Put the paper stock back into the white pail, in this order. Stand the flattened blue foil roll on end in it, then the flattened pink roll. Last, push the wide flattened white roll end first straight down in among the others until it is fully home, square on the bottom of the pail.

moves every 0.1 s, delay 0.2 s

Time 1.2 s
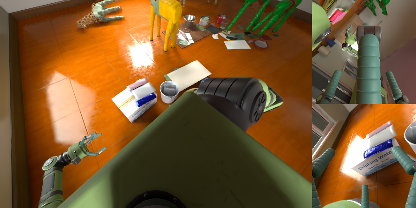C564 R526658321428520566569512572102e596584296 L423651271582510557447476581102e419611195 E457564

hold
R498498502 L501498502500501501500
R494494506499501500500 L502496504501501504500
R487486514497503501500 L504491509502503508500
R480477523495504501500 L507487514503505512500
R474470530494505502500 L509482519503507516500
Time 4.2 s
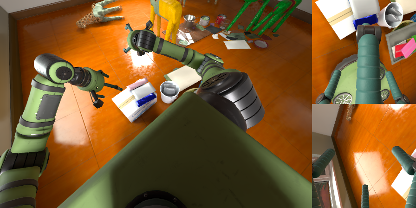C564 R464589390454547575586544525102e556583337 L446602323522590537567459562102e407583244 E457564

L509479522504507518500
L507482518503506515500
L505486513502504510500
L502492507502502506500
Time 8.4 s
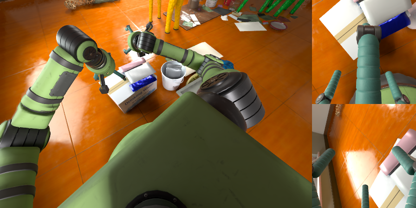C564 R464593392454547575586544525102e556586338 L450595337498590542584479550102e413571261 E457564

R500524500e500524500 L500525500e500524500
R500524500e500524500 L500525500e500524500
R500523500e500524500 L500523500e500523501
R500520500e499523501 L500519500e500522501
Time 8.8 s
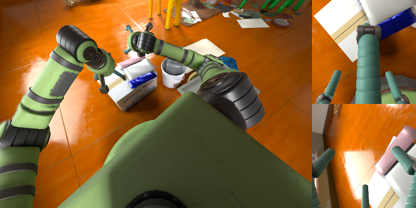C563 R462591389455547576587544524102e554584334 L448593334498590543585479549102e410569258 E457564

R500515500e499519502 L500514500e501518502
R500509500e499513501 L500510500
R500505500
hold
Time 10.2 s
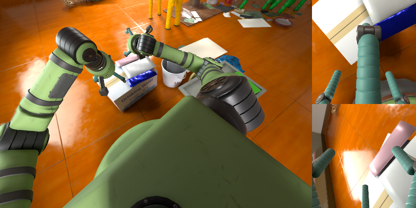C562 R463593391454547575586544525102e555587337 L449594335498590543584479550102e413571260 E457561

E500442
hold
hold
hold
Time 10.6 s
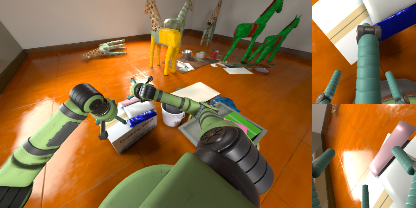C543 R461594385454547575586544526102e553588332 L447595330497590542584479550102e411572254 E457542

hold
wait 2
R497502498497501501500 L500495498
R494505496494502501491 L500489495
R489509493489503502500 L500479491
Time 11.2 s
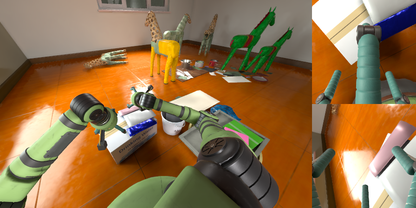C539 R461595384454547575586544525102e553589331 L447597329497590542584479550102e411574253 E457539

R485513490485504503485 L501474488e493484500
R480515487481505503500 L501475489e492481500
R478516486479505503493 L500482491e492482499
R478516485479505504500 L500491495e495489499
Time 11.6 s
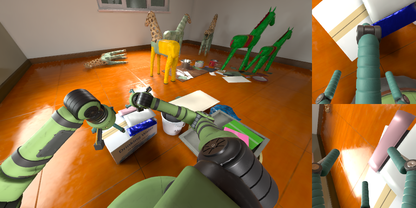C539 R457598382455555571586549517086e548591331 L447591326498590543584479550102e410571253 E457539

R478516485479505504493
R478517485479506504500
R478516486479506503493 L500500500
R478516485479505503500
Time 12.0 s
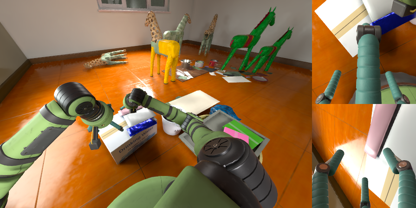C539 R449604377457570557584554497072e536594332 L448586324497590543584479550102e408566253 E457539

R478516485479505504494
R479515485479505504500
R481514487481505504500
R485510490485504503497
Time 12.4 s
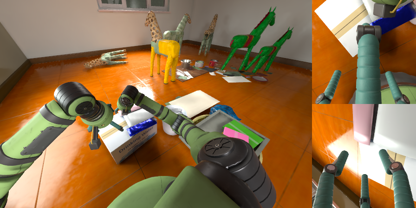C539 R441610371457581539581554476058e526595331 L448586324497590542584479550102e408566253 E457539

R490508493490502502500
R495504496495501501500
hold
hold
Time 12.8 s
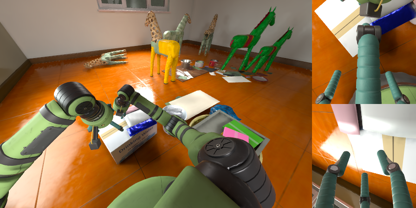C539 R435614367455586524577551461056e519596329 L448586324497590542584479550102e408566253 E457539

hold
R501511499
R502521497
R502526497
R501520499
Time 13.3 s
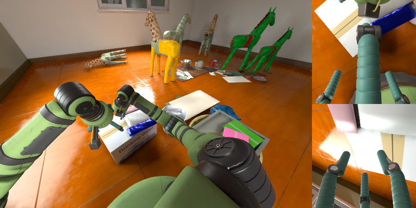C539 R435615367455586523576551460056e519596329 L448586324497590543584479550102e408566253 E457539

R501512500
hold
R506501504
R511499508
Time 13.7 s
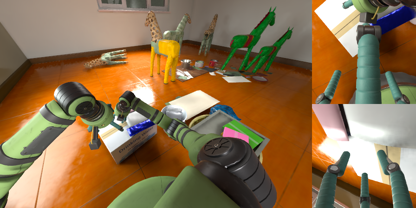C539 R435623366455586523577550460056e521599327 L448586324497590542584479550102e408566253 E457539

R517499514
R516500515
R512500512
R505499504
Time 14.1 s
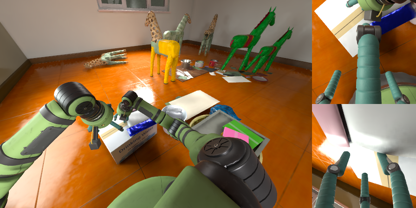C539 R439624368455586523577550460056e524599328 L448586324497590542584479550102e408566253 E457539

R499489499
R497476496
R501460494
R509452492e497487509
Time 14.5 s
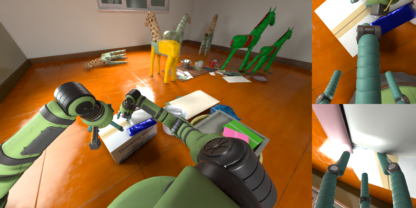C539 R442623371455586523577550460056e526598329 L448586324497591542584479550102e408566253 E457539

R513452492
R512460493
R508475496
R504489498
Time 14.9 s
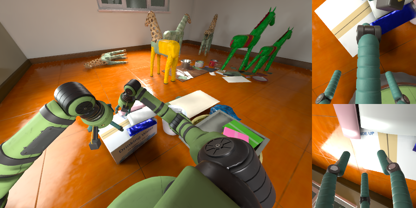C539 R444607369455586523576551460056e525594332 L448586324497590542584479550102e408566253 E457539

hold
hold
hold
R497500505 L501502502501503500500
R493500511 L502505504502505499500
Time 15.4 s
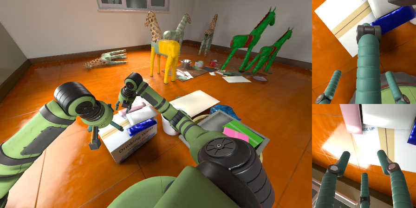C539 R446600368455586523577550460056e525591333 L448586324497590542584479550102e408566253 E457539

R489500520 L504510508504510498500
R486500525 L506514512505513497496
R487500523 L507517515507517496500
R490500518 L508519516508518496494
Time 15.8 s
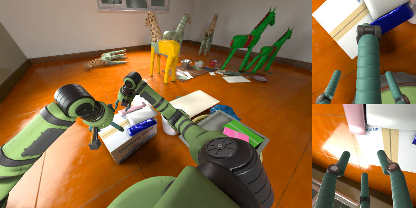C539 R444600371455586523577550460056e522589334 L448587325501589545587477544102e407567252 E457539

R495500510 L508519516508519495500
L509520517508519495500
L508519517508519495500
L509519516509519496496
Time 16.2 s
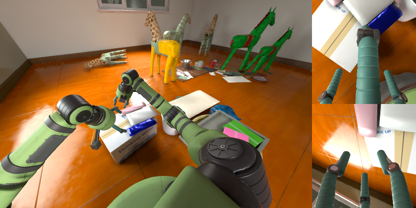C539 R440600378455587522577550460056e518586335 L451594331516585551593469522096e406574249 E457539

L509519515509519496500
L509519515508519496500
L509519516508519496500
L509518516508519496497
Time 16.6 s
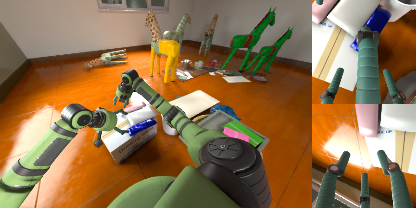C539 R440600378455586523577550460056e518586335 L454601337534578553593463495092e407581247 E457539

L508519516509519495500
L508518515509519495500
L508518514508518496500
L508516513507517497500
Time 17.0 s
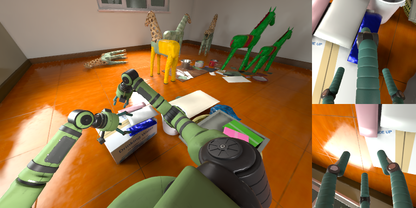C539 R440600378455586523577550460056e518586335 L458608343551570550586460469089e412584249 E457539

L506513511506513498500
L503509507505509498497
hold
L501501501
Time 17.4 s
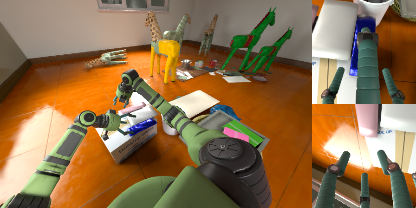C539 R440600378455586523577550460056e518586335 L460614348564563543575459448089e419585254 E457539

hold
hold
hold
hold
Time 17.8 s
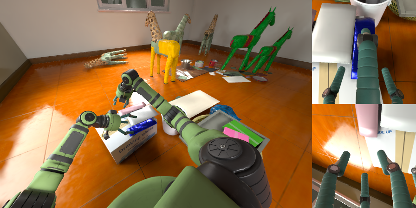C539 R440600378455586523577550460056e518586335 L461615349567561542572460444086e421585255 E457539

hold
L500508499
L500516499
L500522498
L501521499500501500500
L500518499
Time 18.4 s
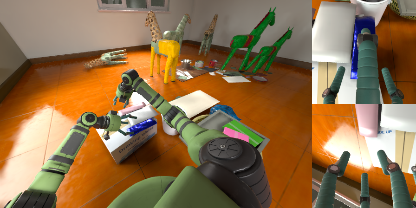C539 R440600378455586523577550460056e518586335 L461618349566561543573460444086e421586255 E457539

L501514500
L500508500
hold
hold
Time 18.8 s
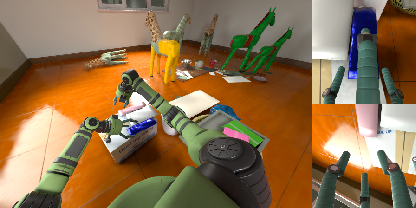C539 R440600378455586523577550460056e518586335 L461625348567561542572460443086e424588254 E457539

L500502500499500500485
hold
hold
L501500500500500500500
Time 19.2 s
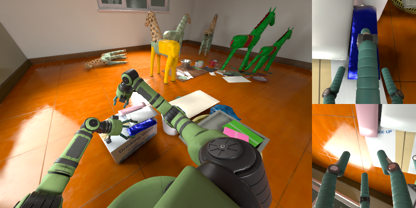C539 R440600378455586523577550460056e518586335 L461625349567561542572461443085e424588255 E457539

L501501500
L501501500500500500497
hold
hold
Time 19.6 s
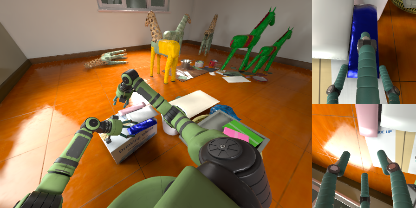C539 R440600378455586523577550460056e518586335 L461625349566562542573460444074e424588255 E457539

R504499498500499502503 L500498500
R511497494499497504506 L500495500
R523495488498494509500 L500487500
R532493482498491513504 L500480500
R540492478498489516500 L500475498500501498500
R543490475498487517504e555522483 L500473496500501496500
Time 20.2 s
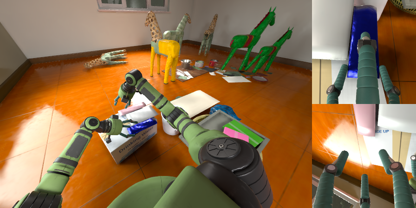C539 R444599376450584520575554462062e523588335 L461624348566562542572460444074e423587254 E457539

R544490475497487518500e553521478 L499473492501503492500
R544490474497487518505e548520474 L499477488501504488500
R545490475497487518500e544518471 L498482484501506484500
R545489475497487518504e536518469 L498485481500507481500
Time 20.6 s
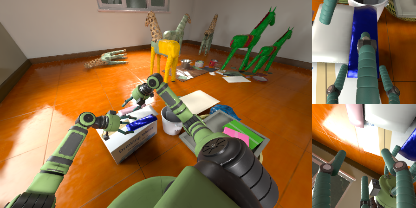C539 R459596368431572510567568471070e544596329 L461614347570559541570457442074e420586254 E457539

R545489475497487518500e528519468 L497487480501507480500
R545490474497487518504 L497487480501507480500
R546490474497487518500 L497487480501507481500
R546490474497487518504 L497486480501507481500
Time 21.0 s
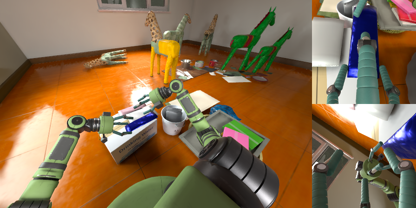C539 R475592359416554495554582478079e558603318 L460608341584541536554444437074e419589251 E457539

R544490476497487517500 L497487480501506482500
R541491478497488516500 L498489482501506483500
R532493482498490513500e509504485 L498491487500505487500
R522495487498493509500e513499489 L499494491500503491500
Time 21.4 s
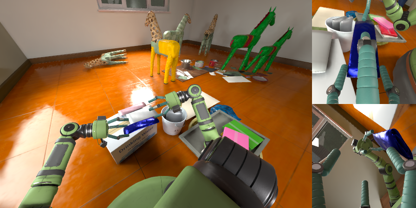C539 R492588349408534480537591483088e563609307 L459603333594519529534435432074e419593248 E457539

R511498493e511496495
Re506498498 L500499498500501498500
hold
hold
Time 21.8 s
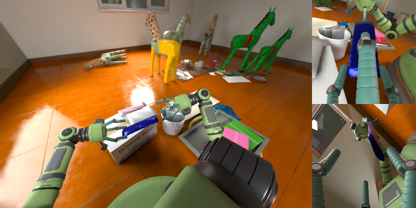C539 R501586344407521471527595484088e567610302 L458600329597506525522431431074e420595247 E457539

hold
R495501498
R489503496500500501500
R481506493
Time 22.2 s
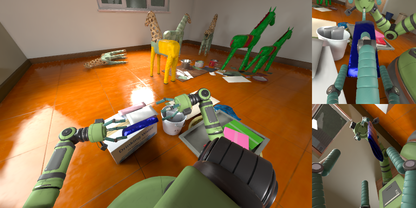C539 R502586344407521470527595483088e568610302 L458600329597506524521431431074e420595248 E457539

R477507492500501501500
R477507492
R480506493
R485505495
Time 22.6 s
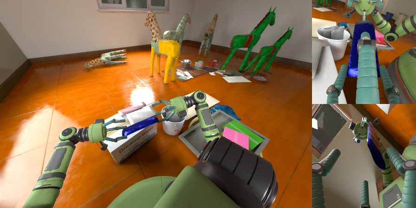C539 R495588342407520471526595483088e565612301 L458600329597506524521431431074e420595248 E457539

R489503496
hold
hold
R500500500
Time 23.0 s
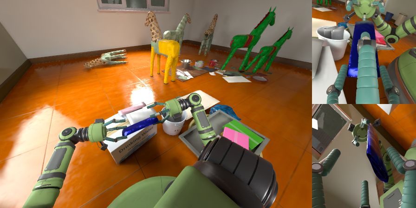C539 R489590340406520471526595483088e563614300 L458600329597506524521431431074e420594248 E457539

R500500500500500500483
hold
hold
hold
L500500500500500500516
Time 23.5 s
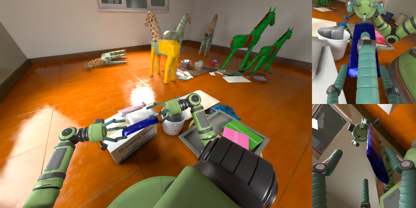C539 R489590340406520471526595483072e562614299 L458600329597506524521431431074e420595248 E457539

hold
hold
hold
hold
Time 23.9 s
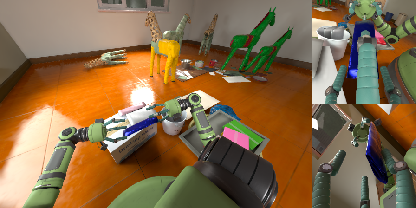C539 R489590340406520471526595483071e562614299 L458600329597506524521431431087e420595248 E457539

hold
hold
hold
hold
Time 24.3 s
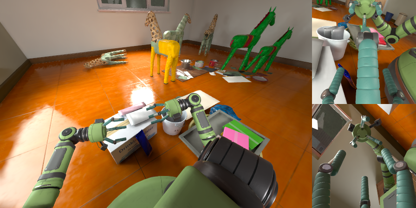C539 R489590340406520471526595483071e562614299 L458600329597506524521431431090e420595248 E457539

hold
hold
hold
hold
